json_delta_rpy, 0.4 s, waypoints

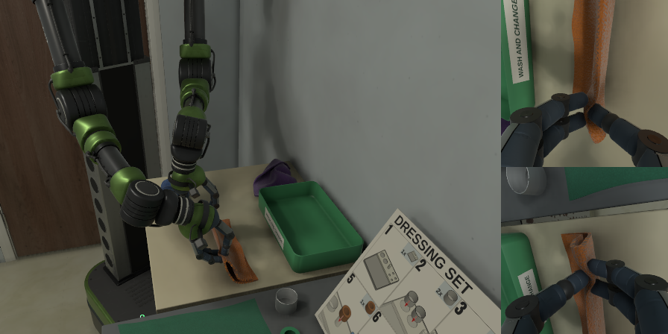R 633 -121 901, 20 41 -89, -40 -79 -46, 0, tips 0 -5 144, 12 11 146, -12 11 145. L 476 -39 903, 20 42 -89, -40 -79 -46, 0, tips 0 11 144, 12 -5 146, -12 -4 145. Base. Camera 1216 -578 1564, -63 59 -50, 67 74 2

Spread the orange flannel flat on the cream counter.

{"right": {"position": {"x": -19.6, "y": -40.7, "z": -51.4}, "rotation": {"roll": 11.3, "pitch": -5.7, "yaw": -0.7}, "thumb": {"thumb_x": 0.0, "thumb_y": 19.9, "thumb_z": -11.8}, "index": {"index_x": 0.0, "index_y": -17.7, "index_z": -7.6}, "middle": {"middle_x": 0.0, "middle_y": -14.4, "middle_z": -6.1}}, "left": {"position": {"x": -21.2, "y": -41.3, "z": -52.7}, "rotation": {"roll": 10.7, "pitch": -5.7, "yaw": -0.9}, "thumb": {"thumb_x": 0.0, "thumb_y": -20.8, "thumb_z": -10.8}, "index": {"index_x": 0.0, "index_y": 17.3, "index_z": -8.9}, "middle": {"middle_x": 0.0, "middle_y": 16.3, "middle_z": -8.4}}, "base": {"forward": 0.4, "left": 0.0, "turn_left": 0.0}}
